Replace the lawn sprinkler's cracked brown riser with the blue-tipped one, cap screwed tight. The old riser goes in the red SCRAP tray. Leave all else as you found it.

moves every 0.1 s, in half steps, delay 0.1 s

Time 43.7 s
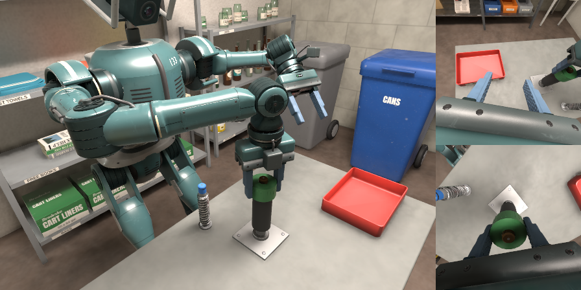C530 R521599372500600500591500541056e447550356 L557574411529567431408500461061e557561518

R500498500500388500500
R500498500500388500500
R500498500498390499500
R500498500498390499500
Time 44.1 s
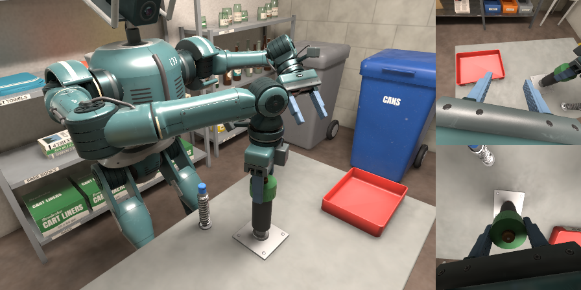C530 R521599372500600500533500594056e447551356 L557574411529567431408500461061e557561518

R500498500500388500500
R500498500500388500500
R500496500498388499500
R500496500500390500500
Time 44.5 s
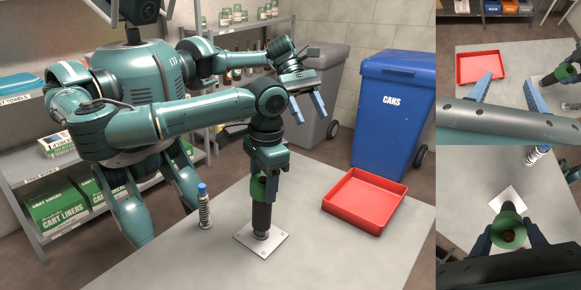C530 R521599372500600500454500589056e448551356 L557574411529567431408500461061e557561518

R500496500500390500500
R500496500498388499500
R500496500500388500500
R500496500500388500500
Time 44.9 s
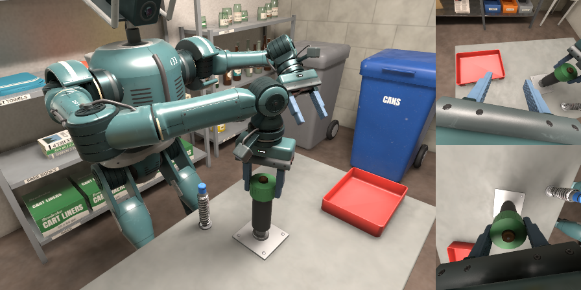C530 R521599372499600500404500528056e448552356 L557574411529567431408500461061e557561518

R500496500501388498500
R500494500500390500500
R500494500500390500500
R500494500501388498500
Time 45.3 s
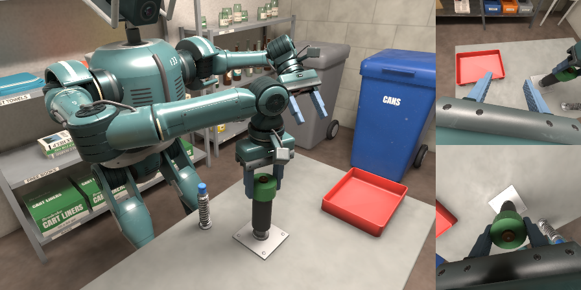C530 R521599372499600500413499451056e448552356 L557574411529567431408500461061e557561518

R500494500500388500500
R500494500500396500500
R499498502500434500500
R499502502500474500500
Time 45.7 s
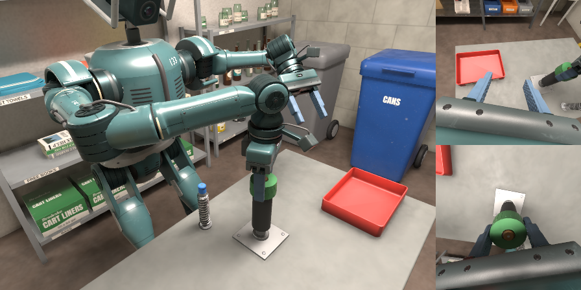C530 R521598372500600500471500404056e448552356 L557574411529567431408500461061e557561518

hold
hold
R500494500
R500484500
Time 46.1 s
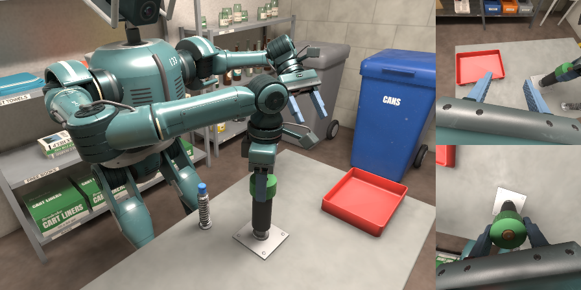C530 R521598372500600500476500403056e448552356 L557574411529567431408500461061e557561518

R500464500
R498446499
R495436493499500494500
R487442487498498490500 L498500499500502500490
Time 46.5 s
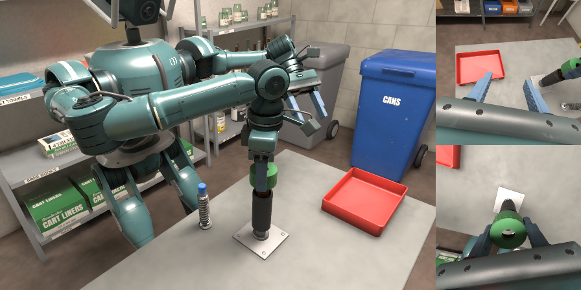C530 R521589372500600500475500403056e448549357 L557574411529567431408500461061e557561518

R473456476495498481500 L489500488
R463472463494496472500 L476500476500504500500
R455484454493496464500 L454502455498508499500
R452488451492496462500 L437502439497512500500
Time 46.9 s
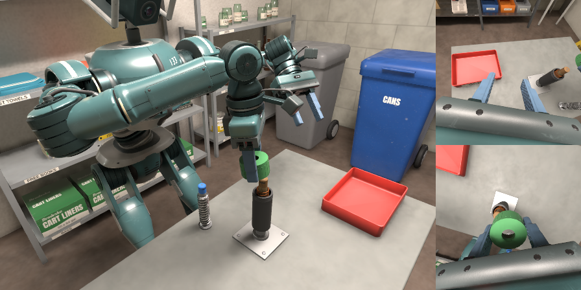C530 R515581366517598496478500403056e438546351 L553574407527567431407500463051e558561515

R451488453492496462500 L427504428497516500500e507502421
R451486453492494462500 L425502424496516499500e502498414
R451486453492494462500 L423502423496516499500e498498413
R451486453492494462500 L422502424496516499500
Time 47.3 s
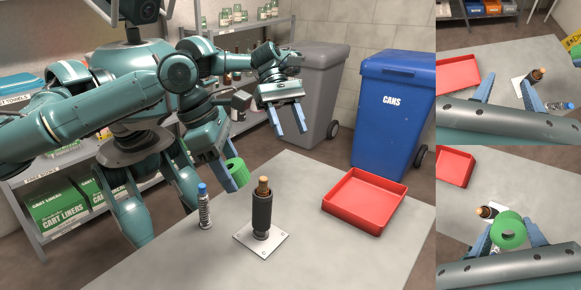C530 R505578356544589491481500402056e414551342 L538575392520565427403499474051e559561499

R452484454493496464500 L425504427496514499500
R454486458494496467500 L430504433497514497500
R465490467493496474500 L446502449497510497500
R478492480495498483500 L467500468497506500500
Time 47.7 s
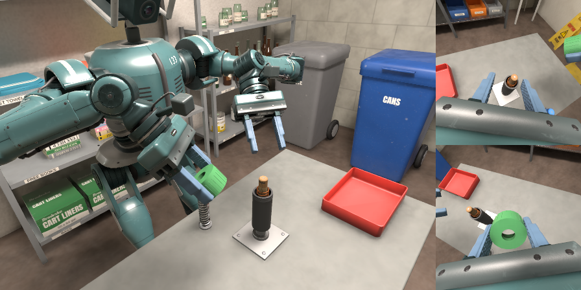C530 R495575346566575489484499401056e390556342 L523576377512563423401500484051e557562481

R490496490498500493500 L486500486499504502500
hold
L500500500
hold
L500502500500500500490
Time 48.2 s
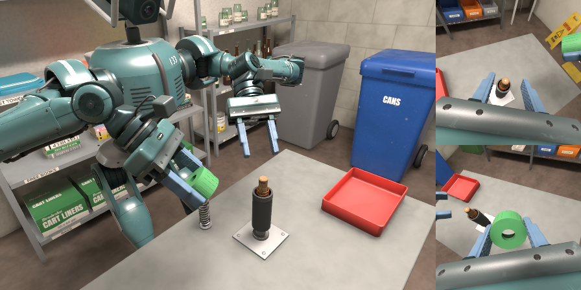C530 R493575344570571488485499401056e383558343 L519576374510563423401500486051e555563476

L500506497
L501514493
L503528487
L502538481
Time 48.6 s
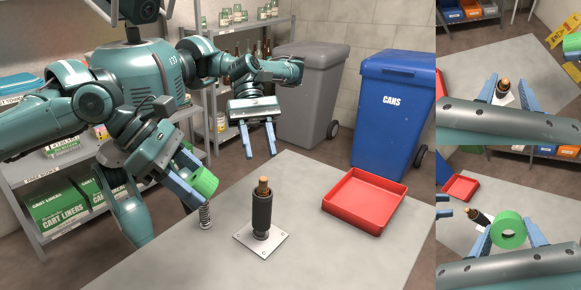C530 R493575344569571488485499401056e383558343 L520577374510563423401500486041e555563476

L502542478
L504542480e495516491
L503534484498500499500
L502526488
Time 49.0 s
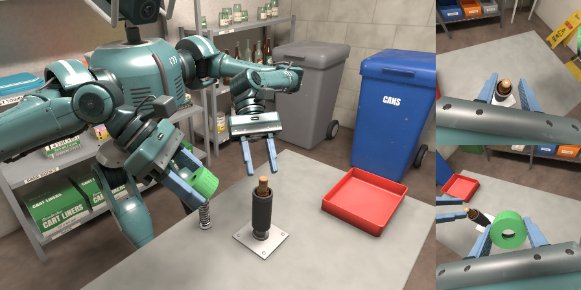C530 R493575344569571488485499401056e383558343 L520585369510563423401499486041e554568474

L501516493
L501510496
hold
L500502500
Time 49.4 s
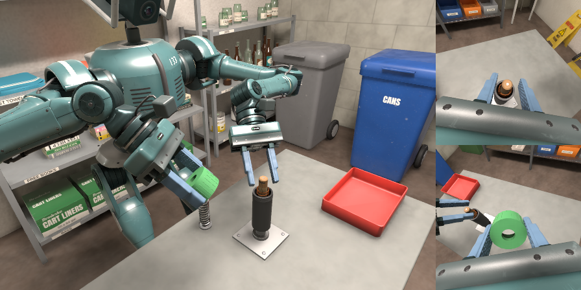C530 R493574344569571488485499401056e383558343 L521589368511562422401500486041e553570473

L500500500500500500460
hold
hold
hold
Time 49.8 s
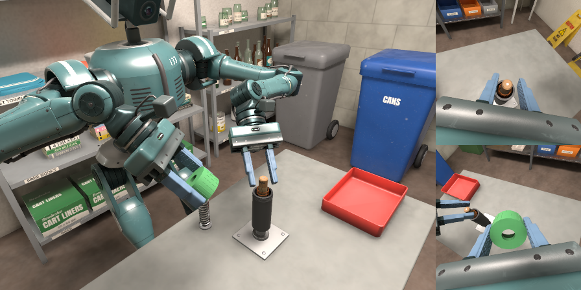C530 R493574344569571488485499401056e383558343 L520590367511562422401500486032e553570473

hold
hold
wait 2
L500494500
L500484500
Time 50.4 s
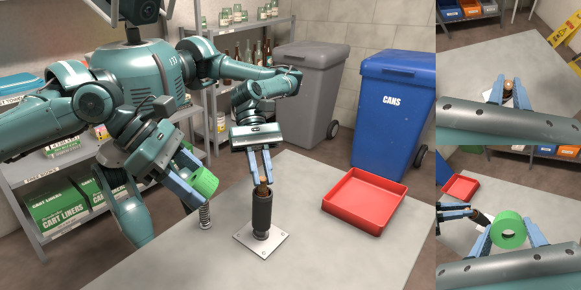C530 R493575344569571488485499401056e383558343 L520590367511562422401500486017e553570473

L501464498
L501446498
L500432500
L500428500
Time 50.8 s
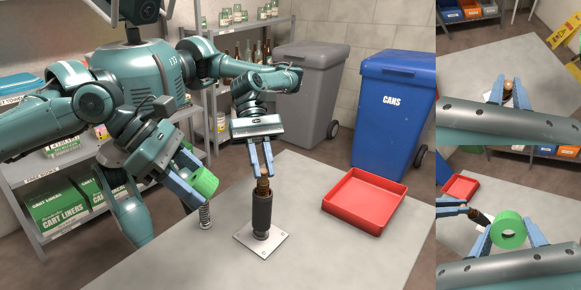C530 R493575344569571488485499401056e383558343 L521583367511562422401500486017e553566472

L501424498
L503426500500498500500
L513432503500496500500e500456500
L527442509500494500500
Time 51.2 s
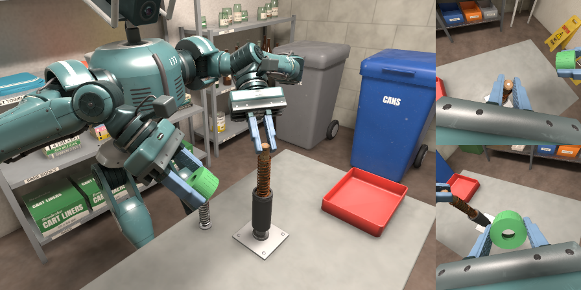C530 R493575344569571488485499401056e383558343 L521567367511562423401500486017e553558470

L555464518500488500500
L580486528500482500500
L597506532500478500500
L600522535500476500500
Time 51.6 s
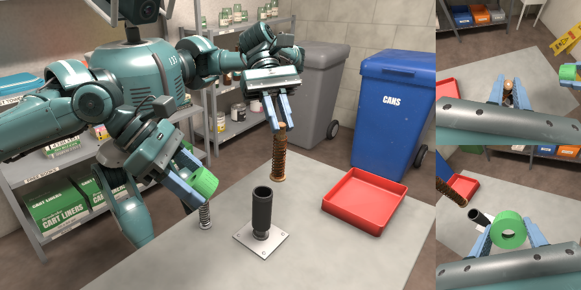C530 R493575344569571488485499401056e383558343 L531559371517562424402500478017e555553474

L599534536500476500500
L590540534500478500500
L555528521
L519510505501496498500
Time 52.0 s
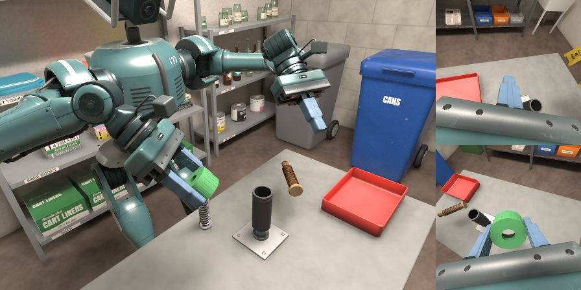C530 R493575344569571488485499401056e383558343 L552565378529562428408499462000e558557485

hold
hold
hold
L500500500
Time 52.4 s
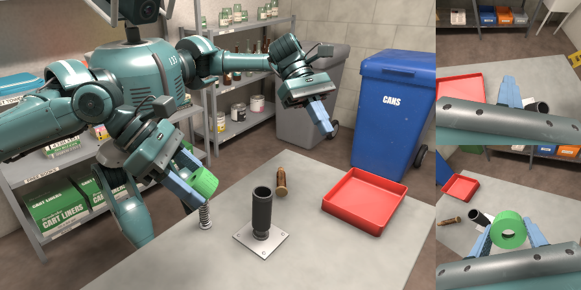C530 R493575344569571488485499401056e383558343 L554567379531563428408500460000e558558486

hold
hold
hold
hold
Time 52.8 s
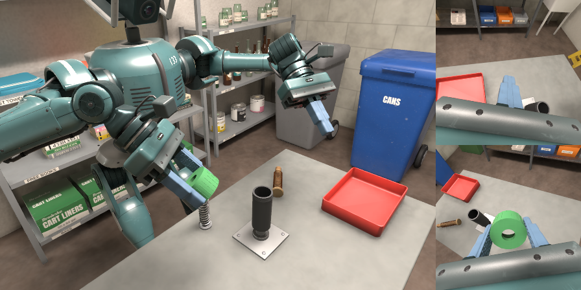C530 R493575344569571488485499401056e383558343 L554567379531563428408500460000e558558486

hold
L497510510502504501540
L492524522504510501540
L486542543507518501540
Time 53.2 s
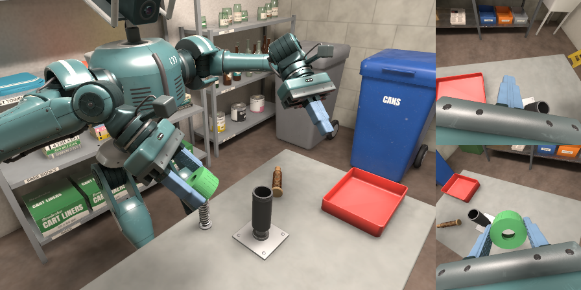C530 R493575344569571488485499401056e383558343 L554567380530563428408500461003e558558487

L479558558509526502534
L476568568510530503500
L475570570512530502500
L473572571512530502500
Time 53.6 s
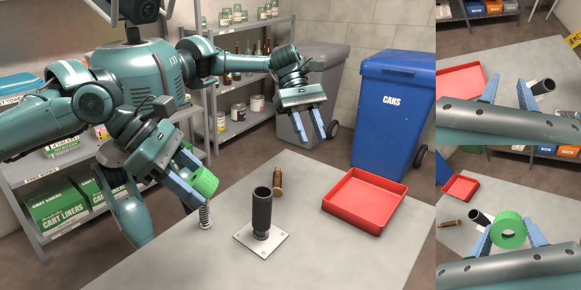C530 R493574344569571488485499401056e383558343 L550578391518567428403501477039e559563499

L472572573512532502500
L474572574513532503500
L474572574513530503500
L476570571510530503500
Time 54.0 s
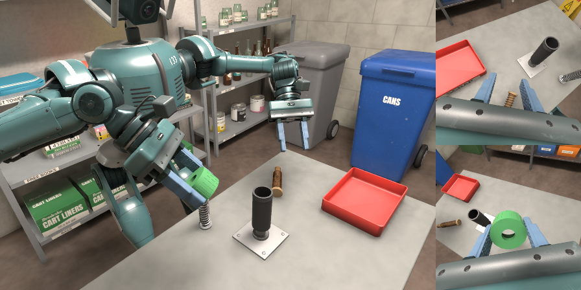C530 R493574344569571488485499401056e383558343 L545594406502573432400502500046e557568516

L477564566510528503500
L483548550509522502500
L488530534506514499500
L495516516503506500500
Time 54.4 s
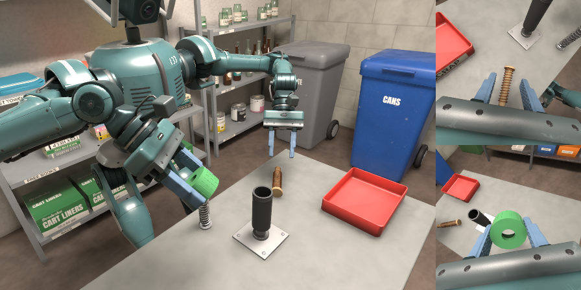C530 R493574344569571488485499401056e383558343 L540607419488578438402500519046e554569528

hold
hold
hold
hold
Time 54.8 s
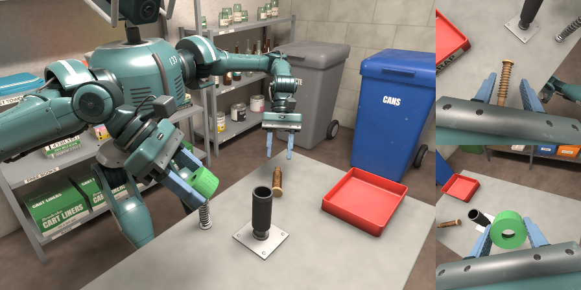C530 R493575344569571488485499401056e383558343 L540609421487579440402500522046e553569529

L500508500
L500520500
L498538499
L500550497
L500558497500498500500e499512494
